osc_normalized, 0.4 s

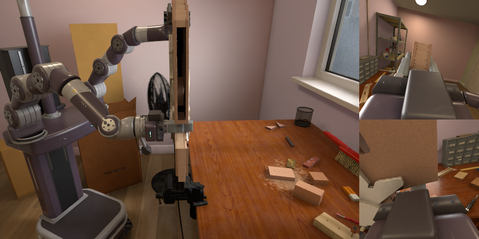R 765 -126 285, 88 47 0, 47 -88 1, 0. L 646 54 604, 45 -83 34, -88 -47 1, 41. Camera 1009 -676 562, -41 82 -39, 90 44 -1

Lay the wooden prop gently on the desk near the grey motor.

[0.116, 0.451, 0.076, -0.006, -0.007, 0.065, 1.00, -0.031, 0.362, 0.072, 0.003, 0.008, 0.204, 0.98]
